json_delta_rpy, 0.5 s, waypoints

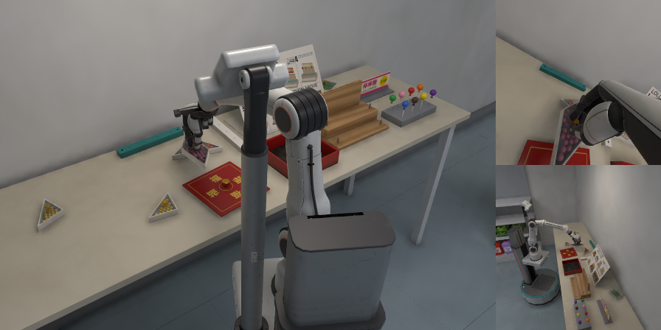R 592 279 131, 1 1 -100, 95 32 2, 5, tips 21 52 176, 34 79 178, 9 78 178, -14 60 80, -31 59 72. Base. Camera -815 257 1045, 81 -9 -58, -11 -99 1

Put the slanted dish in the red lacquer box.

{"arm": {"position": {"x": 34.8, "y": -195.9, "z": 0.5}, "rotation": {"roll": -0.1, "pitch": -0.1, "yaw": 18.4}, "grip": 0.00, "thumb": {"thumb_x": 0.9, "thumb_y": 9.9, "thumb_z": -3.0}, "index": {"index_x": -1.4, "index_y": -5.9, "index_z": -2.0}, "middle": {"middle_x": -0.3, "middle_y": -4.3, "middle_z": -2.1}, "ring": {"ring_x": -0.4, "ring_y": -0.5, "ring_z": 0.1}, "little": {"little_x": 0.5, "little_y": 0.0, "little_z": -0.2}}, "base": {"forward": 0.0, "left": -0.1, "turn_left": 0.0}}
